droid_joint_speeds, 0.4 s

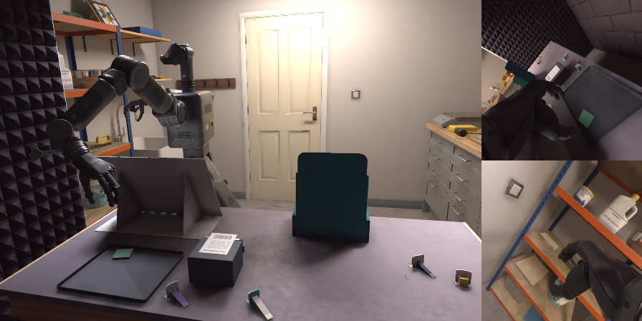R joints 69 90 -54 132 65 -48 39, 425 -298 1204, 41 11 -91, 87 24 42, 57, tips 15 10 124, 24 83 126, 7 83 125, -10 40 67, -21 39 59. L joints -7 125 -59 75 117 -75 121, 53 755 1088, -11 -7 -99, 95 -31 -8, 70, tips 15 -4 124, 24 -89 125, 7 -89 125, -10 -41 66, -21 -39 60. Torso joints 390. Base. Camera -455 1595 1414, 12 -96 -24, -99 -12 -4

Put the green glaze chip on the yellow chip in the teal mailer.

[0.00, 0.00, 0.00, 0.00, 0.00, 0.00, 0.00, 0.40, 0.000, 0.000, 0.000, 0.000, 0.000, 0.000, 0.000, 0.000, 0.000, 0.000, 0.000, 0.000, 0.000, 0.000, 0.000, -0.06, -0.31, -0.05, -0.15, 0.18, 0.00, 0.58, 0.27, 0.000, 0.000, 0.000, 0.000, 0.000, 0.000, 0.000, 0.000, 0.000, 0.000, 0.000, 0.000, 0.000, 0.000, 0.000, 0.000, 0.000, 0.000, 0.000]
